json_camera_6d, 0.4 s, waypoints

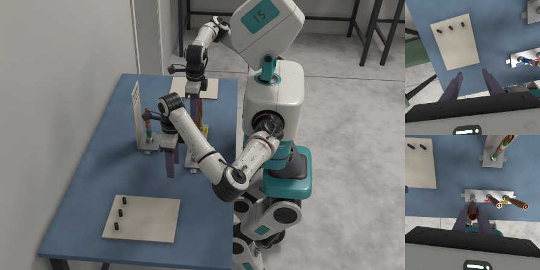R -29 -76 1585, -1 79 62, 18 -61 77, 26. L -100 110 1407, -1 78 62, 18 -61 77, 61. Base. Camera 2008, 1 -78 -62
{"right": {"position": [-0.029, -0.076, 1.585], "rotation": [-0.983, -0.125, 0.135, 0.183, -0.606, 0.774], "gripper": 0.026}, "left": {"position": [-0.100, 0.110, 1.407], "rotation": [-0.984, -0.122, 0.133, 0.180, -0.608, 0.773], "gripper": 0.061}, "base": [0.000, 0.000, 0.000]}

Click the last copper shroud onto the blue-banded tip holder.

{"right": {"position": [-0.029, -0.044, 1.611], "rotation": [-0.983, -0.125, 0.136, 0.184, -0.607, 0.773], "gripper": 0.000}, "left": {"position": [-0.100, 0.110, 1.407], "rotation": [-0.984, -0.122, 0.133, 0.180, -0.608, 0.773], "gripper": 0.061}, "base": [0.000, 0.000, 0.000]}
